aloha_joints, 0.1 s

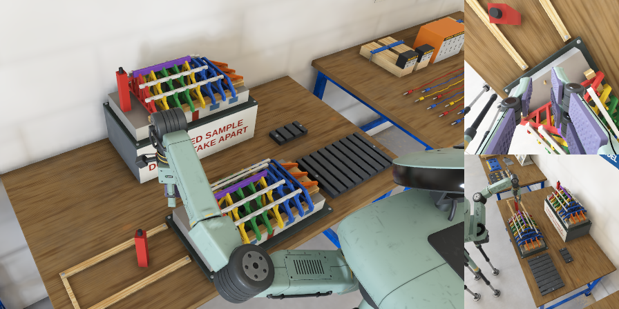R joints -91 109 72 84 71 109 -64, 588 374 226, 0 -1 -100, 91 -42 1, 22. Torso joints 616. Base. Camera -112 580 1062, 65 -34 -68, -41 -91 7
[-1.596, 1.909, 1.256, 1.470, 1.239, 1.899, -1.125, 0.19, 0.616, 0.000, 0.000, 0.000]

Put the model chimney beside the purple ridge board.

[-1.610, 1.891, 1.285, 1.366, 1.300, 1.898, -0.962, 0.19, 0.616, 0.000, 0.000, 0.000]
